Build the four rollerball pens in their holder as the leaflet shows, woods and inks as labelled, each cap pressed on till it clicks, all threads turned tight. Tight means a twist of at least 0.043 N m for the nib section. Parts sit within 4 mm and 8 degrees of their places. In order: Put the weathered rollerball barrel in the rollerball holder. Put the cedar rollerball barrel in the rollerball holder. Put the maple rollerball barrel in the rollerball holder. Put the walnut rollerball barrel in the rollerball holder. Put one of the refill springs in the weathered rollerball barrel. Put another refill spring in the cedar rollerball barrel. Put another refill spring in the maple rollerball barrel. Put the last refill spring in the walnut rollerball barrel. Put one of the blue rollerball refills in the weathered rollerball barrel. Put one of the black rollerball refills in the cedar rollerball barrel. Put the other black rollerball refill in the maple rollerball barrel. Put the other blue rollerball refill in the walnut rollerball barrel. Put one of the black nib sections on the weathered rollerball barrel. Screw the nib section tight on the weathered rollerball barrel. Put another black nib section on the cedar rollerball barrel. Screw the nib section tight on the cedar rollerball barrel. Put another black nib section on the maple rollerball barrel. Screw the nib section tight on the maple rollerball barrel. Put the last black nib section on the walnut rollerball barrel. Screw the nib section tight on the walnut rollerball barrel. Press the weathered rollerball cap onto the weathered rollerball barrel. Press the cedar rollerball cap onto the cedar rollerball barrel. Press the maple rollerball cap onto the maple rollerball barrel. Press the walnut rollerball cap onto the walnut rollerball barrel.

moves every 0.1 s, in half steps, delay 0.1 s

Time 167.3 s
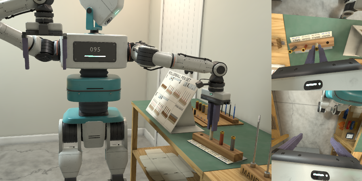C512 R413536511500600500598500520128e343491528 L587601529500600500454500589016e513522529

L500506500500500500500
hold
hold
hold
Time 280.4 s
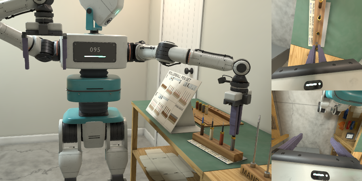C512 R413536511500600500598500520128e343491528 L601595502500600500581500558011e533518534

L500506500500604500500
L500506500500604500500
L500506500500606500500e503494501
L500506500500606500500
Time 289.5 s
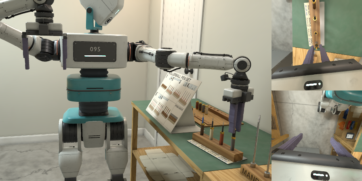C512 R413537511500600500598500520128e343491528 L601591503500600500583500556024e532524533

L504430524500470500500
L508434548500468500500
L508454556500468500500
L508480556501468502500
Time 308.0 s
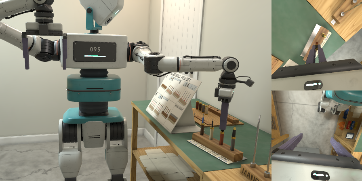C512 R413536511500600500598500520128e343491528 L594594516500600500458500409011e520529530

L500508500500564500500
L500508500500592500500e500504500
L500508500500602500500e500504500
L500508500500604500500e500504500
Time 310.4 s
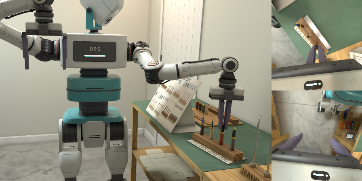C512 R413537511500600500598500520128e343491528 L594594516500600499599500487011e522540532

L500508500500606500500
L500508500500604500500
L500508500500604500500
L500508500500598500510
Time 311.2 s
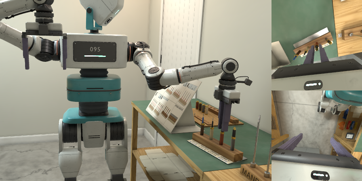C512 R413537511500600500598500520128e343491528 L594595516500600500517500401021e523546534

L500498500500454500500e498484494
L499498498500414500500
L500500500500398500500
L500498500500394500500
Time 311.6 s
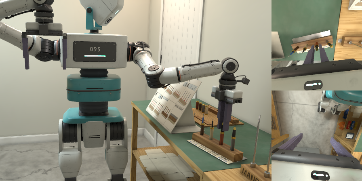C512 R413536511500600500598500520128e343491528 L594595516500600500549500413021e523543533

L500498500500392500500
L500498500500394500500e496478493
L500498500500394500500
L500498500500394500500
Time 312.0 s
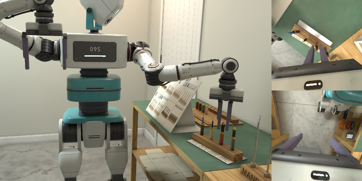C512 R413537511500600500598500520128e343491528 L594595516500600500597500475021e522540532

L500498500500394500500
L500498500500394500500
L500500500500392500500
L500502500500392500500e499482496
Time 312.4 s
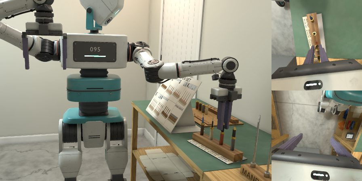C512 R413536511500600500598500520128e343491528 L594594516500600500590500544021e521538531

L500500500500394500500
L500498500500394500500
L500500500500394500500
L500500500498394501500
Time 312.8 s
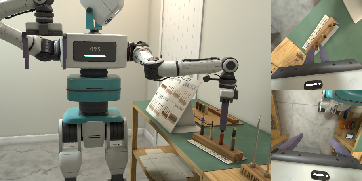C512 R413536511500600500598500520128e343491528 L594594516500600500519500598021e520535531

L500500500498394501500
L500500500500394500500
L500500500500394500500e501486497
L500500500500392500500
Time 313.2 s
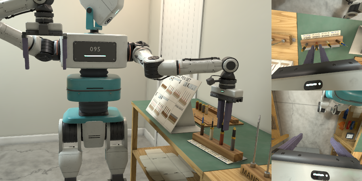C512 R413536511500600500598500520128e343491528 L594594516500600500442500581021e520534531

L500500500500392500500
L500500500500394500500
L500500500500394500500
L500500500500394500500e497488499
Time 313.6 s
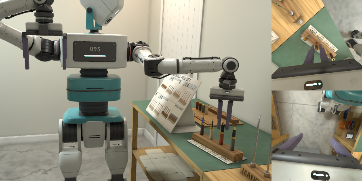C512 R413536511500600500598500520128e343491528 L594594516500600500401500513021e520532530

L500500500500394500500
L500500500500394500500
L500500500500394500500
L500500500499400498500
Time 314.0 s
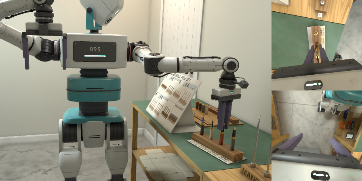C512 R413536511500600500598500520128e343491528 L594594516500600500422500437021e520530530

L500500500499438498500
L500500500500480500500
hold
L500500500500500500479
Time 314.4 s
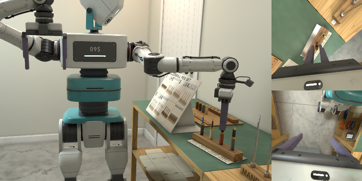C512 R413536511500600500598500520128e343491528 L594594516500600500460500408021e520530530

L500500500
hold
hold
hold
hold
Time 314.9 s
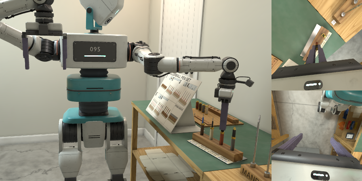C512 R413536511500600500598500520128e343491528 L594594516500600500460500408011e520530530

hold
hold
L500504500500516500500
L500506500500536500500
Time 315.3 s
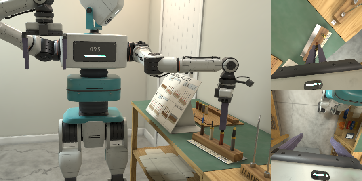C512 R413536511500600500598500520128e343491528 L594594516500600500458500409011e520530530

L500508500500564500500e502498499
L500508500500590500500
L500508500500602500500
L500508500501606502500
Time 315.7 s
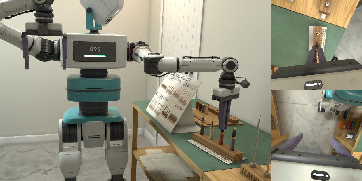C512 R413537511500600500598500520128e343491528 L594594516500600500423500436011e520530530

L500508500501606502500
L500508500500606500500
L500508500500606500500e498504501
L500508500500604500500
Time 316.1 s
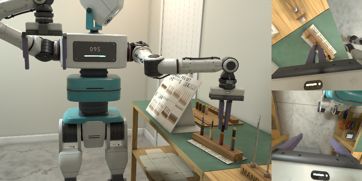C512 R413536511500600500598500520128e343491528 L594594516500600500402500520011e520532531

L500508500500604500500
L500508500500606500500
L500508500502606499500
L500508500502606499500e504510501
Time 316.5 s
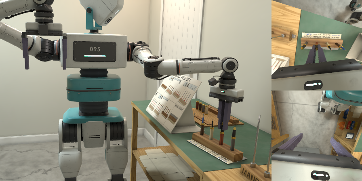C512 R413536511500600500598500520128e343491528 L594594516500600500446501584011e520533531

L500508500501606502500e501506502
L501508502501604502500e501506502
L501508502500604500500
L500508500500606500500
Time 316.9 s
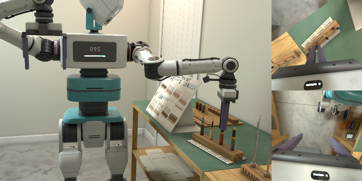C512 R413536511500600500598500520128e343491528 L594594516500600500522500598011e521535531

L500508500502606499500
L502508499502606499500
L500508500500604500500
L500508500500604500500e503508501
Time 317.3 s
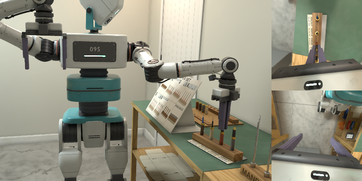C512 R413536511500600500598500520128e343491528 L594594516500600500579500561011e521538532

L500508500500606500500
L500508500500606500500
L500508500500606500500
L500508500500606500500
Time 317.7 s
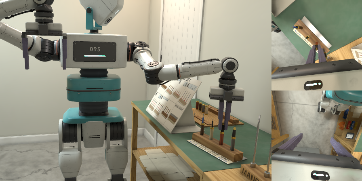C512 R413536511500600500598500520128e343491528 L594594516500600500597500476011e521540532

L500508500500606500500e506516504
L500508500500604500500e503512503
L500508500500604500500
L500508500500598500510
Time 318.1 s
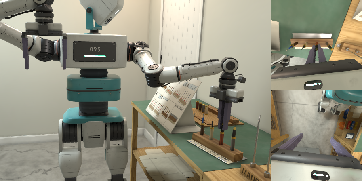C512 R413537511500600500598500520128e343491528 L594594516500600500560500420011e522543533

L500508500500562500500
hold
L500508500501504502500
hold
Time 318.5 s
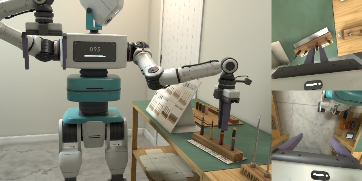C512 R413536511500600500598500520128e343491528 L594595516500600500517500401021e523545534

hold
L500498500499492498500
L500498500499456498500
L500498500500416500500
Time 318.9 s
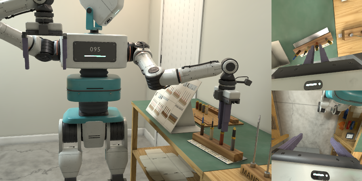C512 R413536511500600500598500520128e343491528 L594595516500600500523500403021e523546534

L502498499500396500500e496478493
L500498500500392500500
L500498500500394500500
L500498500500394500500
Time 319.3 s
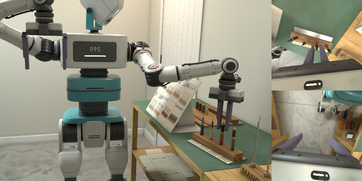C512 R413536511500600500598500520128e343491528 L594595516500600500585500447021e522542533

L500498500500394500500
L500498500500394500500e496480495
L500498500500394500500
L499500498500394500500
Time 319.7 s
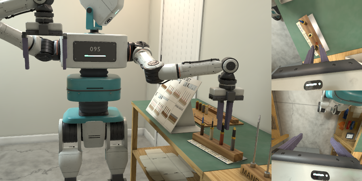C512 R413536511500600500598500520128e343491528 L594594516500600500597500525021e521539532

L500502500500392500500
L500500500500392500500
L501498502500394500500
L500500500500394500500e499482496
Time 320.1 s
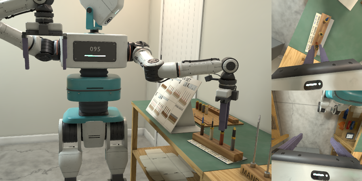C512 R413536511500600500598500520128e343491528 L594594516500600500548500588021e521537531

L500500500498394501500
L500500500498394501500
L500500500500394500500
L500500500500394500500
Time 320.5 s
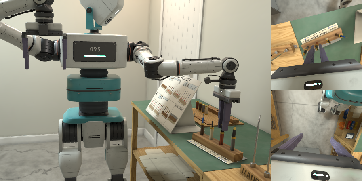C512 R413536511500600500598500520128e343491528 L594595516500600500470500595021e520534531

L500500500500394500500
L500500500500392500500
L500500500500392500500e499486498
L500500500500394500500
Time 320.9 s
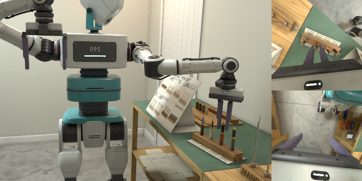C512 R413536511500600500598500520128e343491528 L594595516500600500410500543021e520533531

L500500500500394500500
L500500500500394500500
L500500500500394500500
L500500500500394500500e497488499
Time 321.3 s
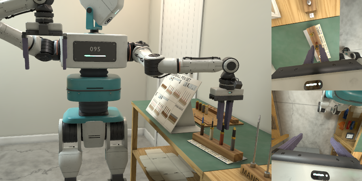C512 R413536511500600500598500520128e343491528 L594594516500600500407500464021e520531530

L500500500499394498500
L500500500499400498500
L500500500500438500500
hold
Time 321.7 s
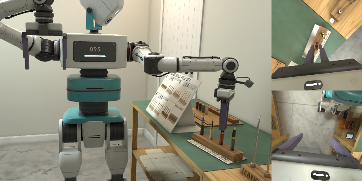C512 R413536511500600500598500520128e343491528 L594595516500600500456500410021e520530530

L500500500500498500500
L500500500500500500479
hold
hold
hold
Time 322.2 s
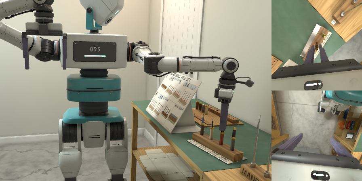C512 R413536511500600500598500520128e343491528 L594594516500600500459500409021e520530530

hold
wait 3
L500506500500508500500
L500512500500522500500
L500518500500546500500
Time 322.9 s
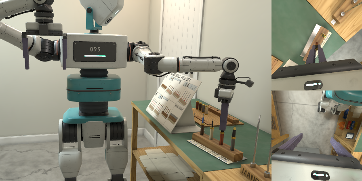C512 R413536511500600500598500520128e343491528 L594595516500600500458500409011e520530530

L500518500500574500500
L500518500500590500500
L500518500501594502500
L500520500503594501500
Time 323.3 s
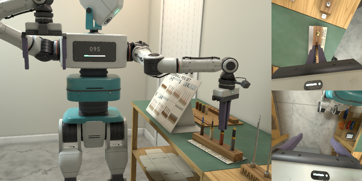C512 R413537511500600500598500520128e343491528 L594595516500600499419500441011e520531530

L500520500502594499500
L500518500500596500500
L501518502501596502500
L501520502501594502500
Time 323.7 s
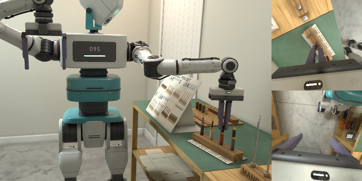C512 R413537511500600500598500520128e343491528 L594595516501600500400501508011e520534531

L500520500502594499500
L500520500502594499500
L500520500503596501500
L501520502501596502500
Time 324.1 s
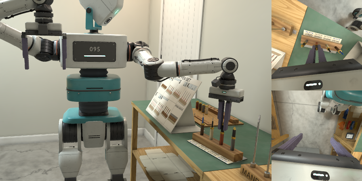C512 R413536511500600500598500520128e343491528 L594595516501600500430501571011e521536531

L500518500501596502500
L500520500500596500500
L498520501502596499500
L498518501503596501500
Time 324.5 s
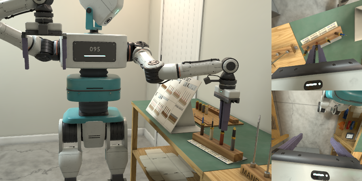C512 R413536511500600500598500520128e343491528 L594595516500600499494501600012e522539532

L500520500503596501500
L500520500501594502500
L498520501501570502500
L498520501503532501500
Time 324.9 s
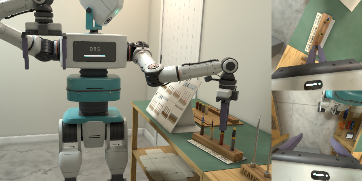C512 R413536511500600500598500520128e343491528 L594595516501600499554500584011e522543533

hold
hold
L499518503501502502500
L499510503
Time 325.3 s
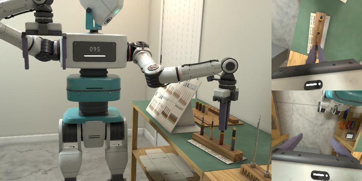C512 R413536511500600500598500520128e343491528 L594595515501600500571500570011e522543533

L498504501503500501513
L498502501503500501500
hold
hold
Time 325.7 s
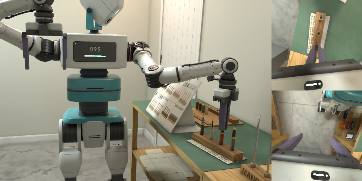C512 R413537511500600500598500520128e343491528 L594595516500600500571500570013e522543533

hold
hold
L500482500500494500500
L500460500500486500500e499462490
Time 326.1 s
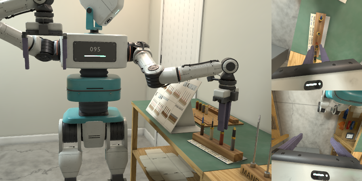C512 R413536511500600500598500520128e343491528 L594595516500600500571500570024e522543533

L502442499500478500500e497436486
L501432504500474500500e494424487
L505434534500474500500e495428491
L510446562500474500500e501438496
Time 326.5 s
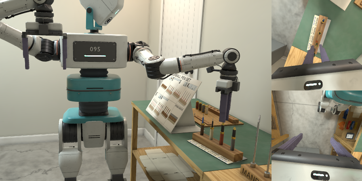C512 R413536511500600500598500520128e343491528 L594583516500600500560500580024e522531531

L509468565500470500500e501456497
Re499498503 L508488556503466501500e504478501
L510500556503464501500
L511502566502464499500
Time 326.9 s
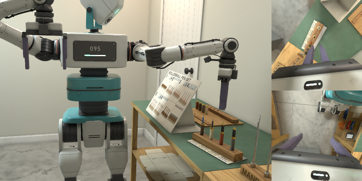C512 R413536511500600500598500520128e343491528 L596576529500600499540501592024e522522530

L514502580502464499500
L515504590500464500500
L513506597500464500500
L512506599500464500500
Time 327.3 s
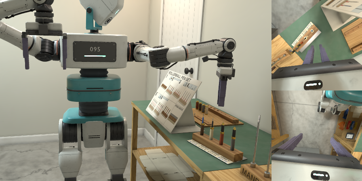C512 R413536511500600500598500520128e343491528 L598576543500600500517500599024e526523531

L509506602502464499500e540496512
L505506604503466501500e539474515
L502506601501466502500e544472519
L501506597500466500500e545488521
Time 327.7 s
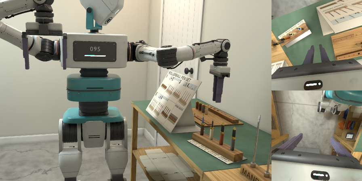C512 R413536511500600500598500520128e343490528 L601577568500600500486500599024e535521534

L498506589502464499500e543500521
L494504584502464499500
L491504585502464499500
L490506590503464501500
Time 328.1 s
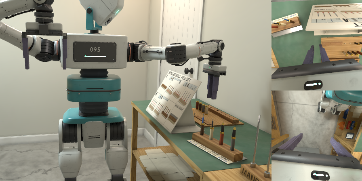C512 R413536511500600500598500520128e343491528 L600579589500600499460501591024e545519539

L489506592503464501500
L487506593500464500500
L484506596500464500500
L484506596502464499500
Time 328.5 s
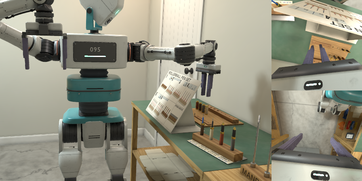C512 R413536511500600500598500520128e343491528 L598580609500600500436500577024e556519547

L485506596502464499500
L485506594500466500500
L484506592500466500500
L485506589502464499500
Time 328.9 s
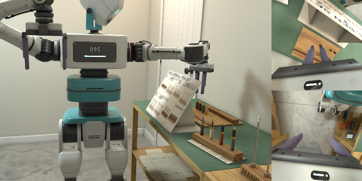C512 R413536511500600500598500520128e343491528 L594581630500600499417500556024e568519560

L487508576502464499500
L489512563500464500500
L491516556500466500500
L493522555502472499500
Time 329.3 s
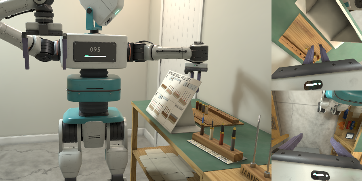C512 R413536511500600500598500520128e343491528 L591583647500600499405500531024e577519574

L490546558502484499500
L490566558
L494566538
L499554515
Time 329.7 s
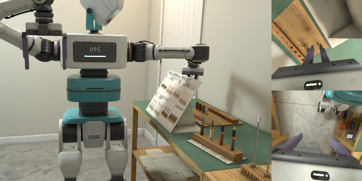C512 R413536511500600500598500520128e343491528 L589593660500600499402500518024e581521586

L499536504
L500520500
L500510500
L500504500
